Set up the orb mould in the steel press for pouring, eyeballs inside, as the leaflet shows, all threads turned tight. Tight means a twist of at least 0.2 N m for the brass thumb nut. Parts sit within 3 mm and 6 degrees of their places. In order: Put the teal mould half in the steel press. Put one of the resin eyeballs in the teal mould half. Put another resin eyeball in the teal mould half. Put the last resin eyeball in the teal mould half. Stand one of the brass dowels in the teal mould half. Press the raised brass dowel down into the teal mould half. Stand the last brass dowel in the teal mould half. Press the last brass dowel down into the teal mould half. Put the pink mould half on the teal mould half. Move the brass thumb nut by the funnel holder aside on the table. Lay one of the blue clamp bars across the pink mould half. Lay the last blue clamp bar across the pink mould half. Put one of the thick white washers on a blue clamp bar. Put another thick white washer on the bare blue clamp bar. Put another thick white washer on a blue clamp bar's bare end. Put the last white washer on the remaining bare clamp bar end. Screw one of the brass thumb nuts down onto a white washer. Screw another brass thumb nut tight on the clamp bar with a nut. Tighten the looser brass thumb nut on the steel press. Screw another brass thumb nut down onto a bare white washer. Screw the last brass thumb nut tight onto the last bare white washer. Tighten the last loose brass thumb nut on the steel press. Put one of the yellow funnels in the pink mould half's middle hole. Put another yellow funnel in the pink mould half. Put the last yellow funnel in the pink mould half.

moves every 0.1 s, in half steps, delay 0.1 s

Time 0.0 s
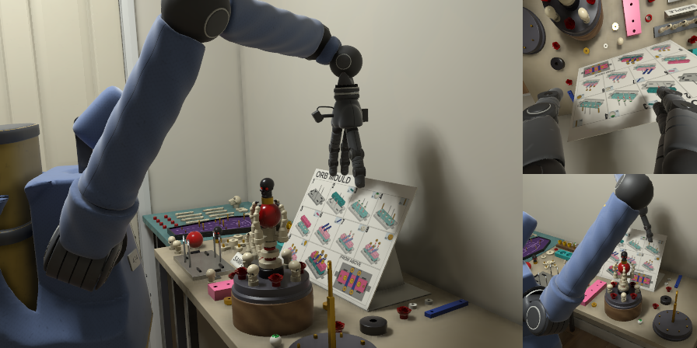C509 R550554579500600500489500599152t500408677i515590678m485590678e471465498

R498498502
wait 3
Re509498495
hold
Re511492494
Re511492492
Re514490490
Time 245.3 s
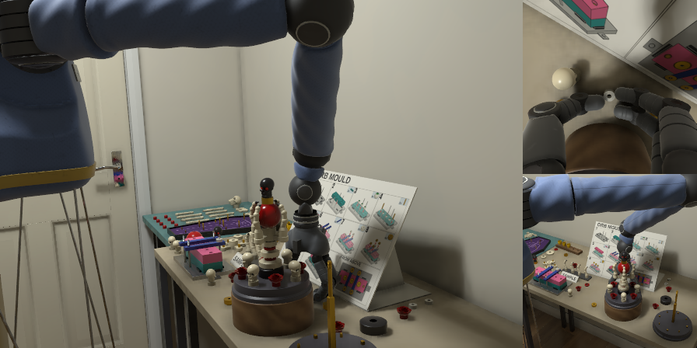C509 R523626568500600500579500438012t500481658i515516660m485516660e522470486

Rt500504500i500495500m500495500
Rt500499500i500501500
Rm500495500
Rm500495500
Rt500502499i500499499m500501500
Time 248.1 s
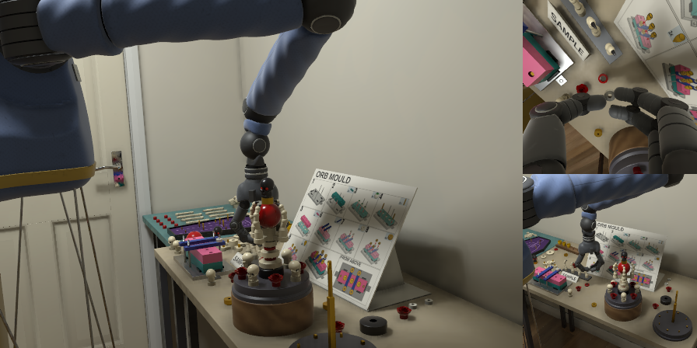C509 R493602606500600500595500470007t500483659i515515661m485509659e529462521

R430484588500480502500
R430486588502480500500
R428488588502478500500
R430488586500480500500
R433490581500480500500
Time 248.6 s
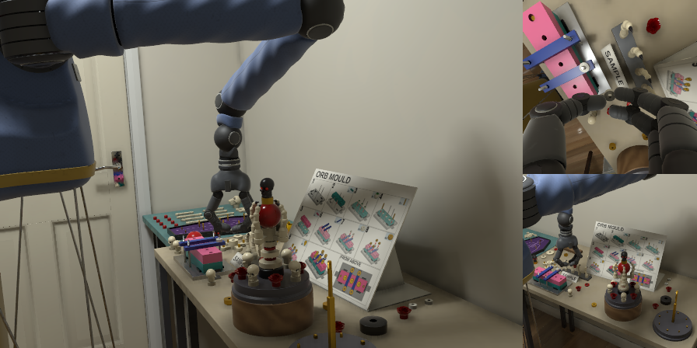C509 R473598632500600500600500492007t500483659i515515661m485509659e527462558

R443494570502484500500e479504586
R453500556502488500500
R470504536500492500500
R483506520500494500500
R493506509
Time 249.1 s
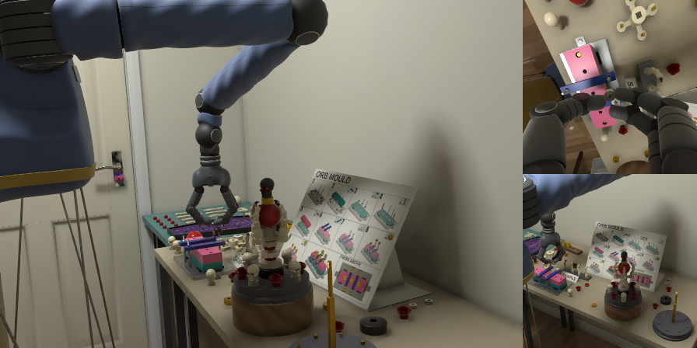C509 R462598646500600500600500503007t500483659i515515661m485509659e523462574

hold
hold
hold
hold
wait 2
R497500508
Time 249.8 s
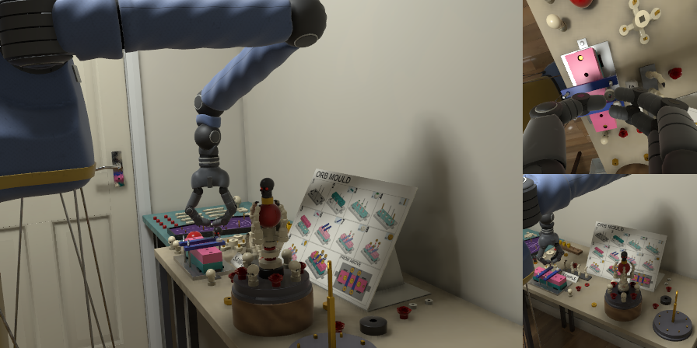C509 R461599648500600500600500504007t500483659i515515661m485509659e522463575

R498502514502500500500
R498508516
R498512512502500498500
R497510508
R498506502
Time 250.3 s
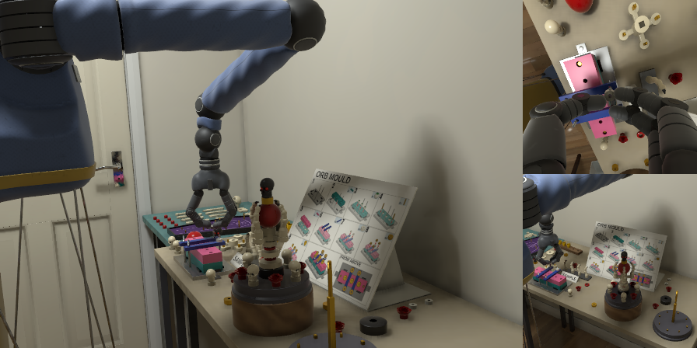C509 R461601650500600501600500504007t500483659i515515661m485509659e522465576

hold
R498500500
hold
Ri500495498
R498498502
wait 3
R498500500500502500500
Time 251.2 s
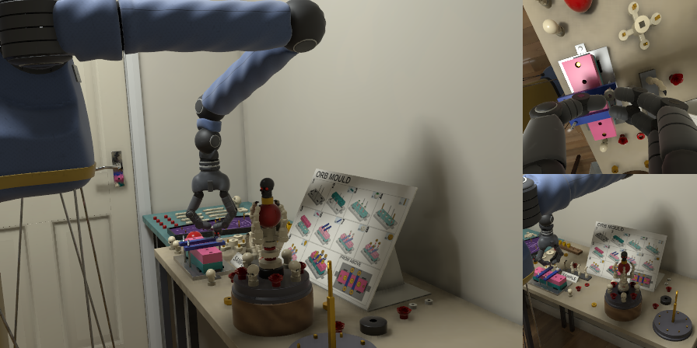C509 R461602650500600502600500504007t500483659i515515661m485509659e522466577

hold
R498502502
R498502502
R496504501
hold
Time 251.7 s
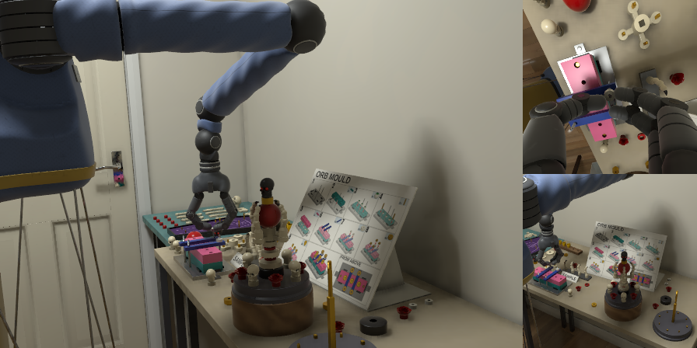C509 R461603650500600502600500503007t500483659i515515661m485509659e522467577

R498502500
hold
R498500502
hold
hold
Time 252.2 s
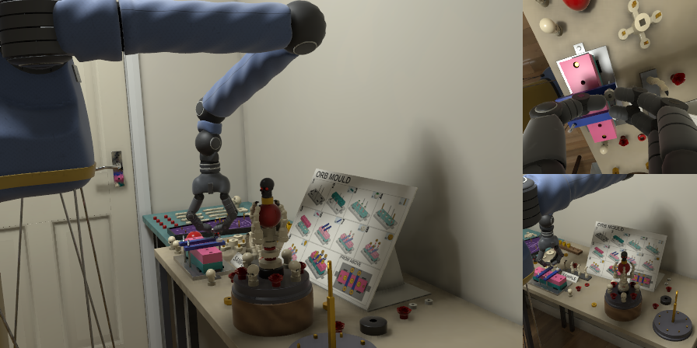C509 R461603650500600502600500503007t500483659i515515661m485509659e522467577

hold
R498504500
R498508500
R498512502
R498512502
R498510502
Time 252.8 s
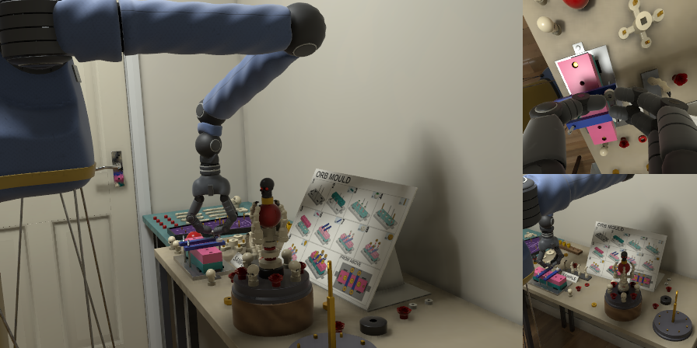C509 R461605650500600502600500503007t500483659i515515661m485509659e522469577

R498506502
hold
hold
hold
Rt500502499i500498499
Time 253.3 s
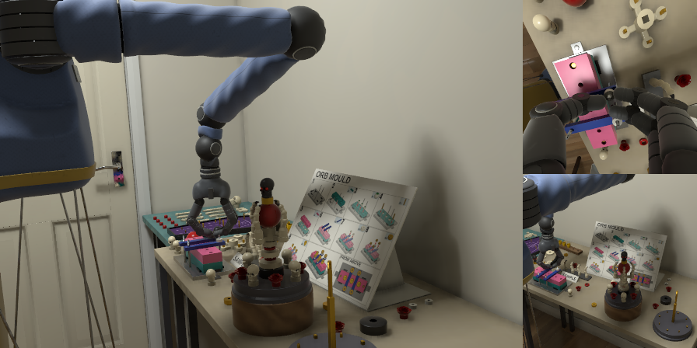C509 R461607650500600502600500504007t500483659i515514661m485509659e522470577

Rt500501500i500499500
Rt500498500i500502500m500502500
Rt500497500i500503500m500503500
Rt500495500i500505500m500505500
Rt500494500i500508500m500511501
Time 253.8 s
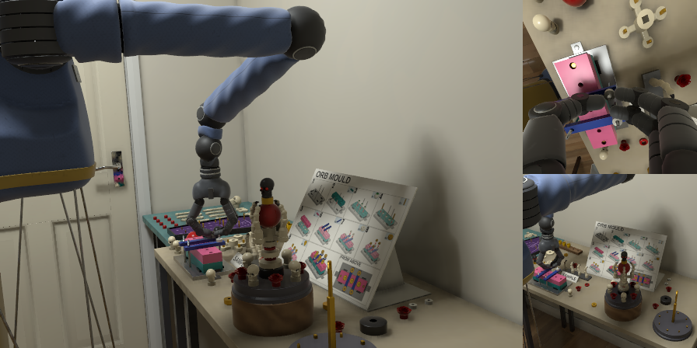C509 R461607650500600502600500503012t500480659i515517661m485512659e522470577

Rm500510501
Ri500504500
Ri500501499m500504500
hold
Rm500501500
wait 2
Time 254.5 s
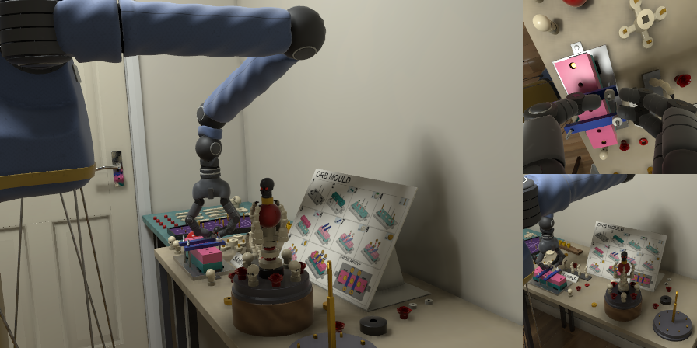C509 R461607650500600502600500503024t500476659i515522660m485522660e522470577

hold
R498486502
R498472500t500501499
R500464498500504500500t500504498i500498499m500498499
R505464493500506500500t500501499i500499500m500500501
R522474475498512502500t500504499i500497499m500497499
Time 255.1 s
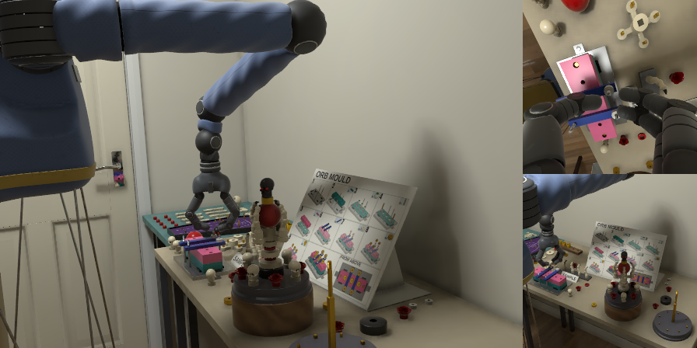C509 R462601650500600502600500501021t500478658i515522659m485522660e523466575

R541484456498520502500t500507497i500494498m500494498
R562486437498530500500t500509496i500493497m500492496
R572486426498536500500t500498502i500501501m500501501e522486394
R575486418500540500500t500494503i500504502e520484380
R572490416500542502500e515486377
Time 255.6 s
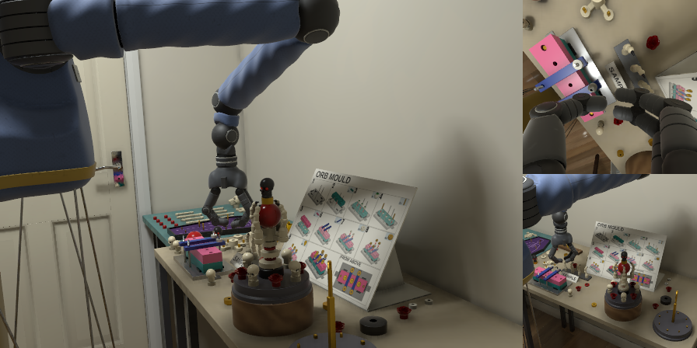C509 R478597633500600501597501474016t500481658i515519659m485519659e528462551

R572490416498542502500e508492382
R571488418498540500500e502494385
R571482418498540500500e498490382
R572482416498540502500e494488382
R570482416498540502500
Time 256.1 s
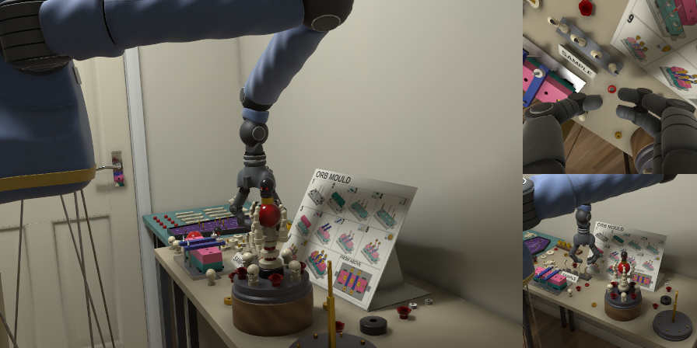C509 R496594612499600501582502443021t500478658i515521660m485521660e529459525

R568484413498542500500
R566480415498540500500
R565474417498540500500
R566472415498540500500e469486396
R564472415500540502500e465484399
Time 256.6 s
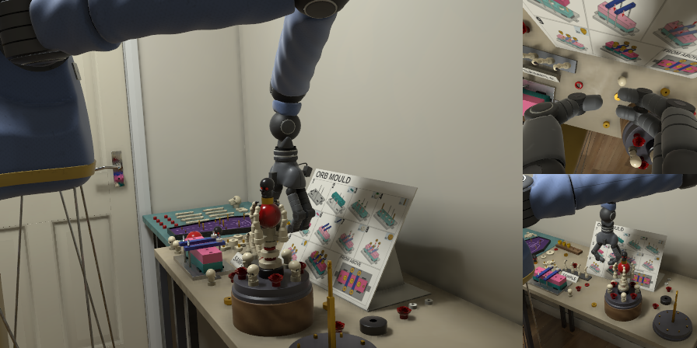C509 R514589589498600501555502417021t500477658i515521660m485521660e524457495

R564472413500540502500e462488403
R564470415498540500500e464492416
R564472415498540500500e462496417
R564474415498540500500e462498421
R566478415498540500500e462500429
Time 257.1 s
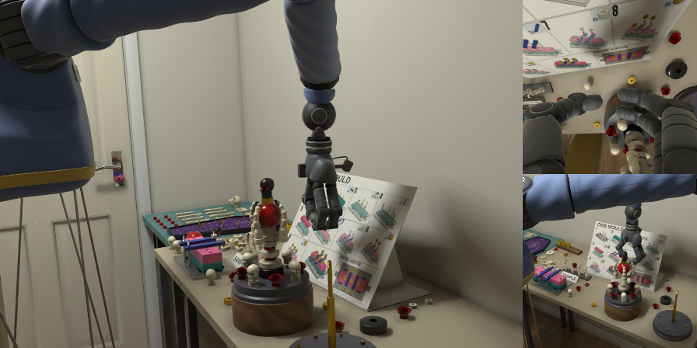C509 R532582566497600502520503402021t500477658i515521660m485521660e514453470

R569480418500540500500e465502440
R573488420500540500500e469508449
R575494422500540500500e476506462
R573508434498538500500e486514476
R573518445498536500500e497520493
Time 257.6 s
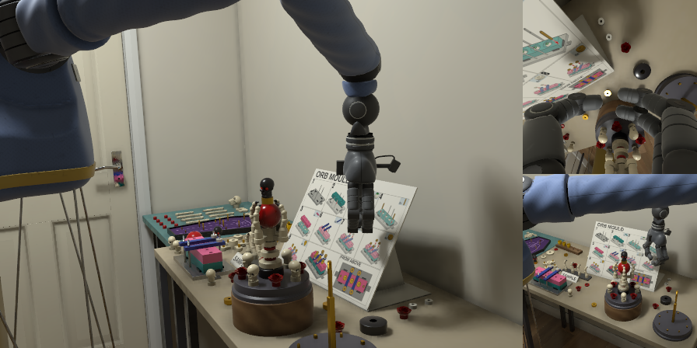C509 R552580544497600504483503401021t500477658i515521660m485521660e505453454

R575532457500534500500e507524507
R578546467500534498500
R578560480500528498500
R578568490500520498500
R574566505498510498500
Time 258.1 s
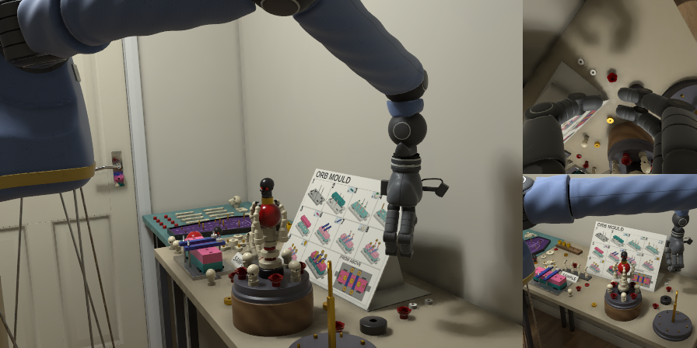C509 R573592534497600505456503410021t500477658i515521660m485521660e507460456

R568562521498504498500
R556554543
R544546557e538532581
R529540563e533530576
R518534557e525532562
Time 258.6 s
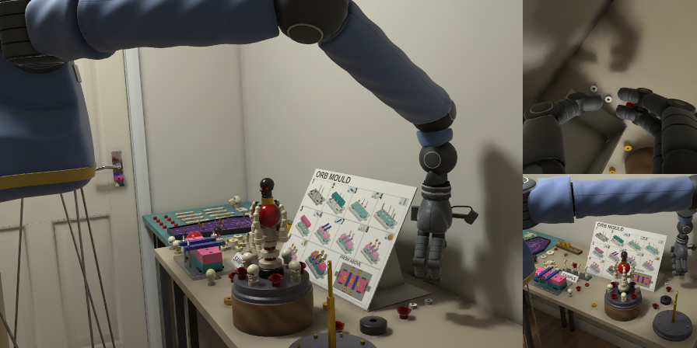C509 R589608542497600505452503412021t500477658i515521660m485521660e517468474

R508524540e516528543
R505516523e508520528
R500506510e505510517
hold
hold
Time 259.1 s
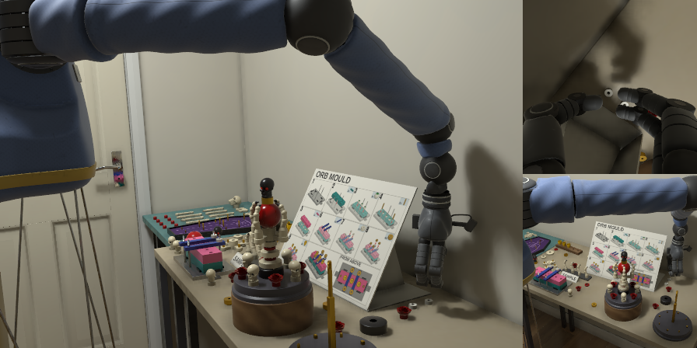C509 R592613550498600505453503412021t500477658i515521660m485521660e521473484

hold
hold
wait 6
R498506502500496500500
R495518503502492500500
R495532505502490500500
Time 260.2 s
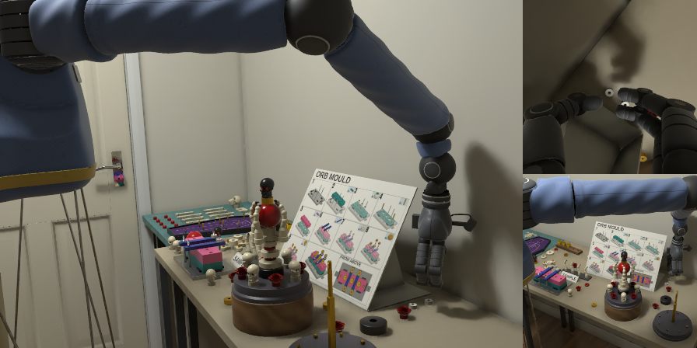C509 R592614550498600505454503411021t500477658i515521660m485521660e521473484

R497540504502488500500
R498540502
R496532499
R496518501502500498500
R496508501
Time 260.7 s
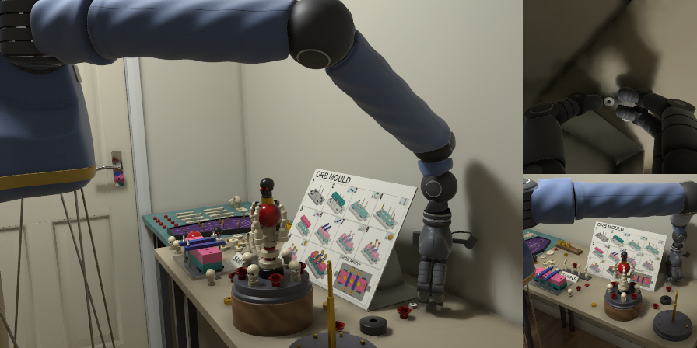C509 R592625551497600506460504408021t500477658i515521660m485521660e521479487

R496502499
hold
Rt500505500i500496500m500496500
Rt500506500i500495500m500495500
Rt500506500m500495500
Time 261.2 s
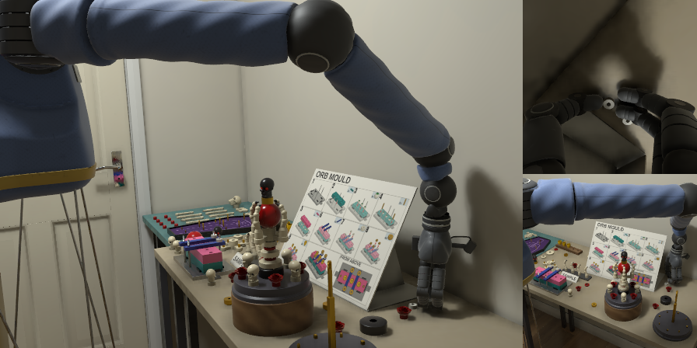C509 R591626550497600507460505408018t500479659i515519660m485519660e521480487

Rt500504500i500495500m500495500
Rt500503500i500495500m500495500
Rt500498500i500495500m500499500
R498498502i500495500m500500499
Ri500495500
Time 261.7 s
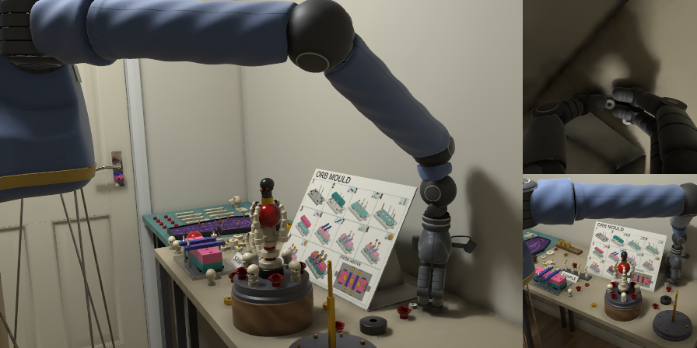C509 R591626550497600507460505408008t500483659i515512660m485515661e521480487

Ri500495500
Rt500502499i500500499m500498499
Rt500504499i500500499m500497499
hold
Rm500497499
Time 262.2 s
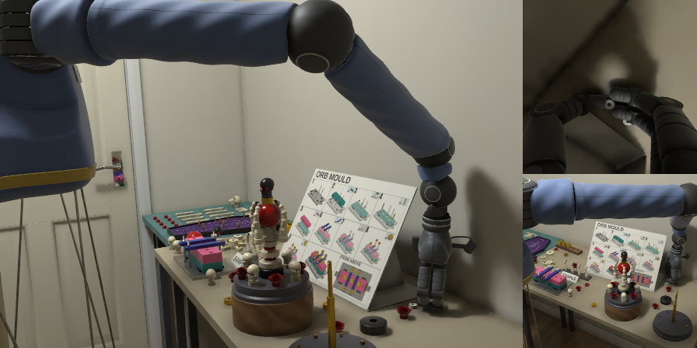C509 R591626551497600507460505408006t500483659i515509659m485515660e521480487

Rm500496499
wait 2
R498492500
R498484502
R498478502
R496472499
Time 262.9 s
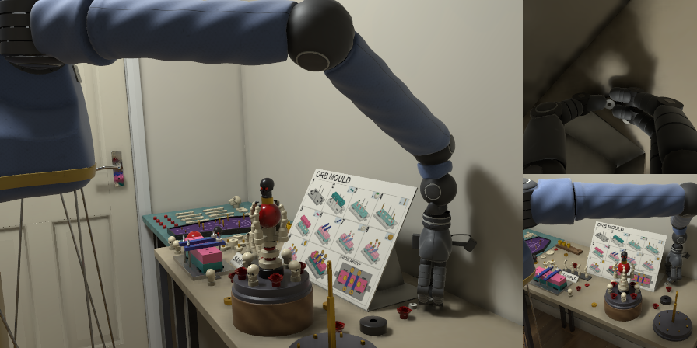C509 R592623551497600507460505408006t500483659i515509659m485515661e521478486

R490468486
R482460473
R469446455
R454434442
R442426443
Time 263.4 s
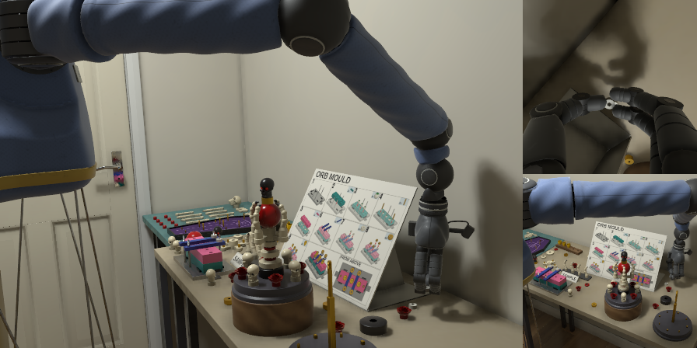C509 R587614543498600507460505408006t500483659i515509659m485515661e518473478

R433422451
R430420467
R429422485e467460448
R429434513
R427448539
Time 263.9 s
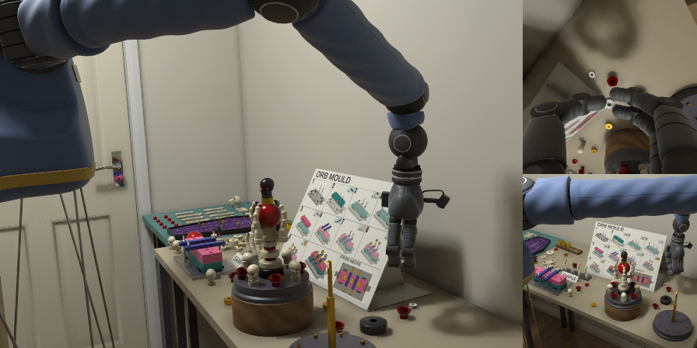C509 R570594534498600507460506408006t500483659i515509659m485515661e507462456

R422466559
R416478570
R409488577e513498520
R410494575e518498529
R408498575
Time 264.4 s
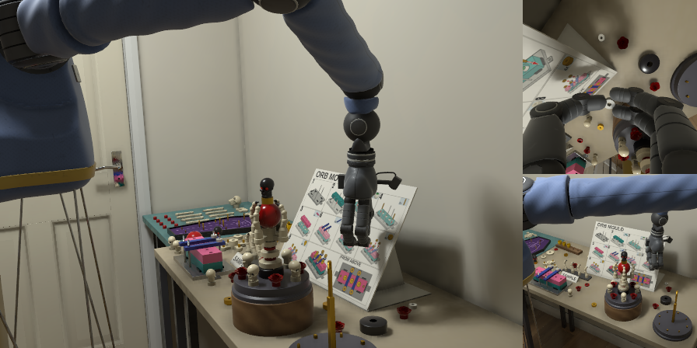C509 R548588550498600506460505408006t500483659i515509659m485515661e506459455

R410500573
R410504573
R412502573e526506544
R410502573e528506555
R408504573e528510555
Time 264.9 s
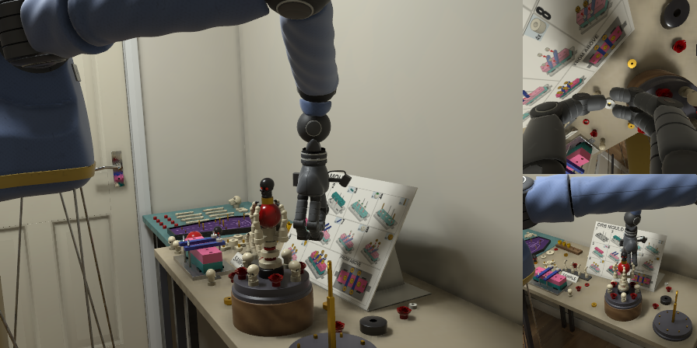C509 R523589571498600506460505408006t500483659i515509659m485515661e514460469

R408506573e529518563
R408504571e528514565
R408506571e529518573
R408506571e529518577
R406504571500498502500e529514589
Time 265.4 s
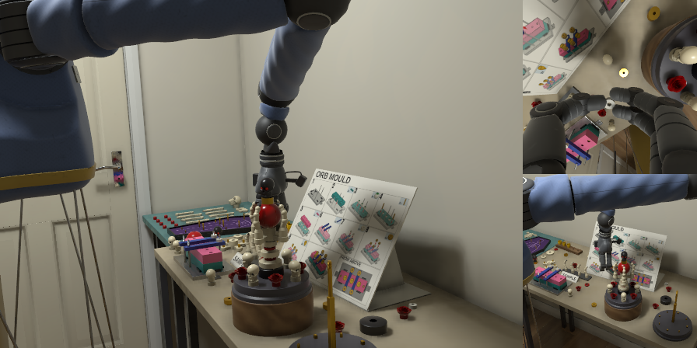C509 R501591588498600506460505408006t500483659i515509659m485515661e521463484

R406506569
R406504569
R405506568
R407506567e516522606
R405506566e511522611
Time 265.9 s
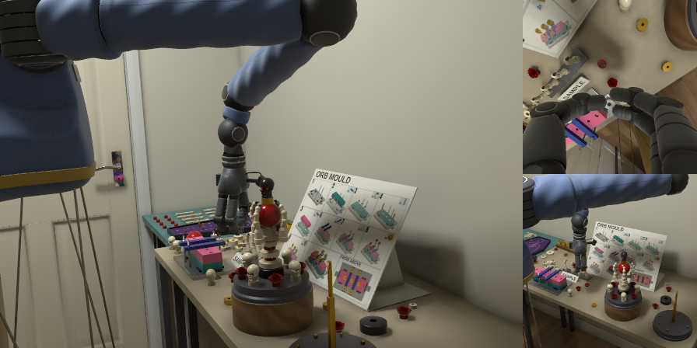C509 R477593606497600506461504408006t500483659i515509659m485515661e528467512

R407506567t500503499i500499500m500495498e507522612
R407506569e500524619
R409506565e492526618
R412508561e486524615
R425510555e485524597
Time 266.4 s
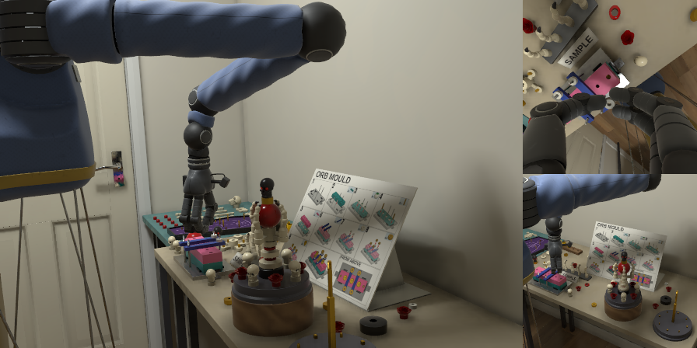C509 R453596624497600506461504408006t500483659i515508659m485515661e528473546

R441512543
R459508530
R477504519
R488502510
hold
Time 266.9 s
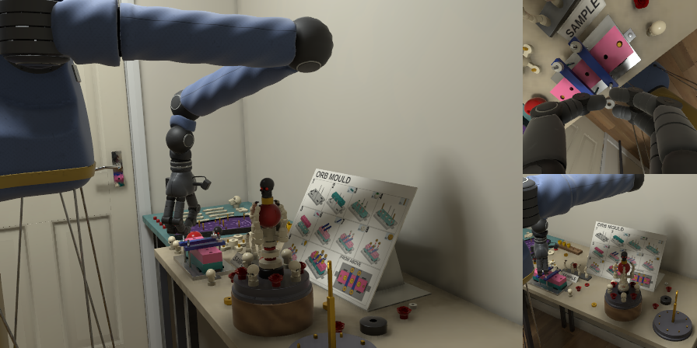C509 R442598633497600506461505408006t500483659i515508659m485515661e524478566

hold
hold
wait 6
R498500502
hold
hold
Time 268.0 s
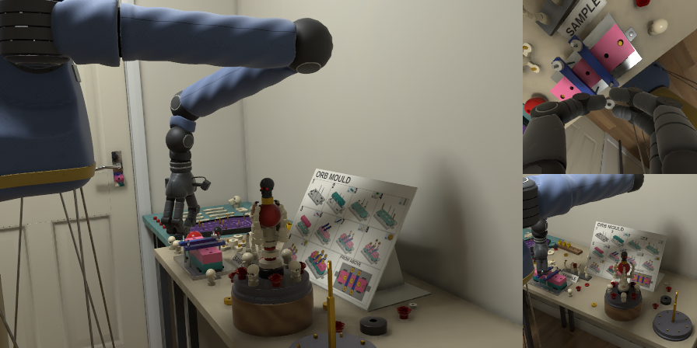C509 R442599633497600506461505408006t500483659i515508659m485515661e524478567

R498498500
R500498500
R507500497
R515502492
R520508489500500498500
R518512491
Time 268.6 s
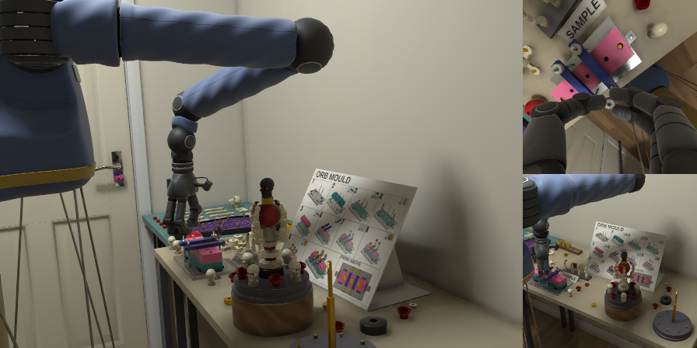C509 R443599632497600506461505408006t500483659i515508659m485515661e525479564

R509512495
R502508500
R498504502
hold
hold
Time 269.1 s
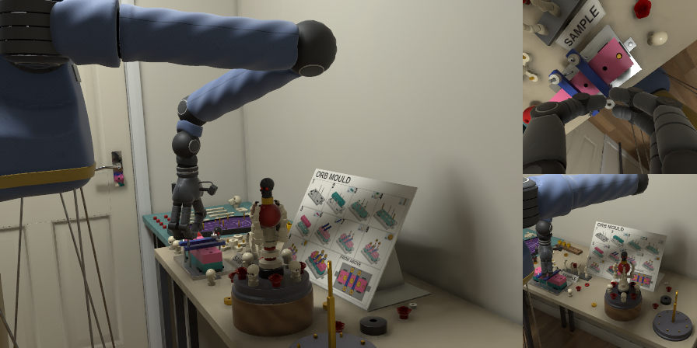C509 R446602631498600506461505408006t500483659i515508659m485515661e525480561

hold
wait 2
R496498501502502498500
R496500501
R498502502
R498502502
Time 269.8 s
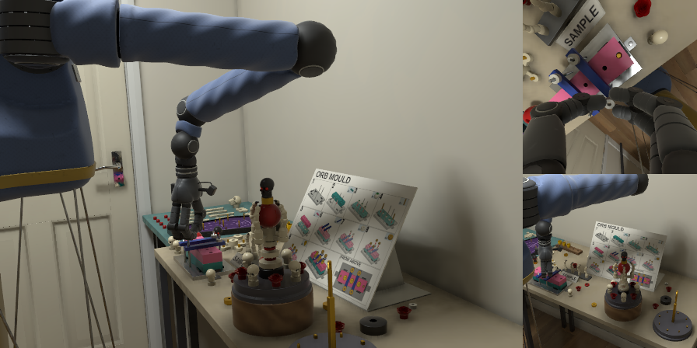C509 R446602631498600507460506408006t500483659i515508659m485515661e525481561

R498504500
hold
R498502502
hold
hold
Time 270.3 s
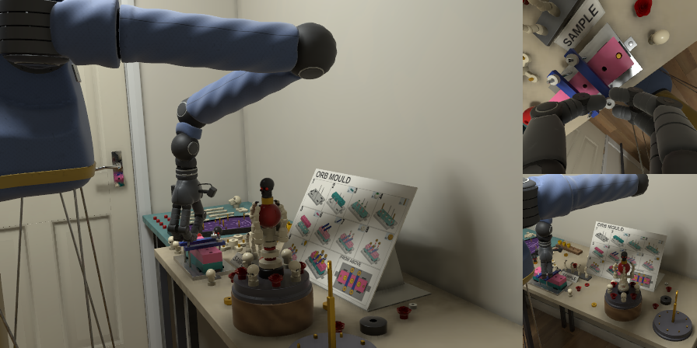C509 R446603631498600508460506408006t500483659i515508659m485515661e525482561

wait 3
R498504502
R498510502
R498512500
R498512500
R498510500
